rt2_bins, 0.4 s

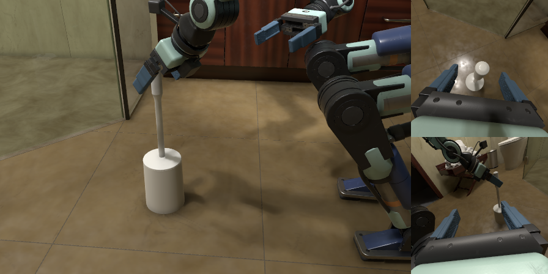R 276 -132 398, 69 68 -24, 68 -72 -9, 94. L 524 -13 346, 55 -39 -74, -59 -81 -1, 94. Camera 356 708 652, 8 -85 -52, -100 -10 0

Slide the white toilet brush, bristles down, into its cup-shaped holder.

0 128 128 128 128 128 128 0 85 159 164 128 128 128 1
